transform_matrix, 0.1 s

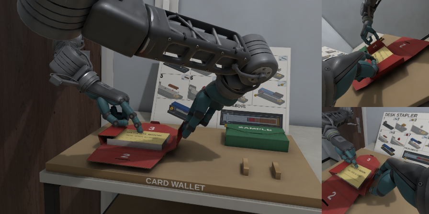R 393 -149 78, -49 -6 -87, -3 100 -5, 16, tips 15 25 125, 15 69 125, 6 44 75, -10 41 66. L 224 -62 38, 23 -6 -97, -96 17 -24, 0, tips 33 -78 95, 29 -110 121, 5 -40 63, -10 -38 59. Base. Camera 362 -854 276, -4 98 -21, 100 5 4
right matrix: -0.871 -0.031 -0.490 0.393 -0.003 0.998 -0.057 -0.149 0.491 -0.048 -0.870 0.078; gripper: 0.016; thumb: 0.015 0.025 0.125; index: 0.015 0.069 0.125; middle: 0.006 0.044 0.075; ring: -0.010 0.041 0.066
left matrix: -0.185 -0.955 0.231 0.224 -0.982 0.175 -0.065 -0.062 0.022 -0.239 -0.971 0.038; gripper: 0.000; thumb: 0.033 -0.078 0.095; index: 0.029 -0.110 0.121; middle: 0.005 -0.040 0.063; ring: -0.010 -0.038 0.059
base: 0.000 0.000 0.000

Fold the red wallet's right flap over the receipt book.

right matrix: -0.905 -0.048 -0.423 0.367 -0.002 0.994 -0.108 -0.144 0.426 -0.097 -0.900 0.090; index: 0.015 0.070 0.125; middle: 0.006 0.043 0.074
left matrix: -0.181 -0.965 0.189 0.219 -0.983 0.177 -0.037 -0.058 0.002 -0.193 -0.981 0.027; thumb: 0.033 -0.078 0.094; index: 0.025 -0.092 0.126
